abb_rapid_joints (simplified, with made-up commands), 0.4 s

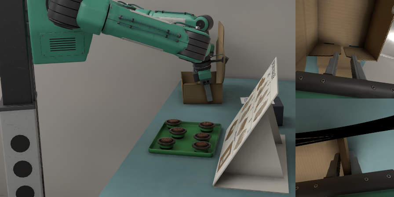R joints 70 3 -95 74 -120 76 -91, 614 89 908, 21 -1 -98, -21 -98 -3, 21. L joints 62 43 -69 83 72 -93 -68, 633 311 965, -9 2 -100, -96 25 9, 29. Torso joints 764. Base. Camera 37 -1740 1475, 17 94 -29, 98 -18 -2
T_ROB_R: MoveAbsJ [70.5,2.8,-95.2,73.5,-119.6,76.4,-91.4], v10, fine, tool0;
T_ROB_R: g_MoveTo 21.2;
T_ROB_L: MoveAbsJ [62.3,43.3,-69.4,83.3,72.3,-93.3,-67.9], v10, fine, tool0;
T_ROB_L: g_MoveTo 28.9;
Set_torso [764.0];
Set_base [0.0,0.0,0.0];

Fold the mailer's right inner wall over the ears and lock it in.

T_ROB_R: MoveAbsJ [70.3,2.7,-95.8,72.8,-119.5,76.8,-91.9], v30, fine, tool0;
T_ROB_R: g_MoveTo 7.6;
T_ROB_L: MoveAbsJ [61.4,43.1,-70.0,82.3,71.8,-92.2,-68.3], v30, fine, tool0;
T_ROB_L: g_MoveTo 31.8;
Set_torso [762.3];
Set_base [-0.1,-0.1,0.0];
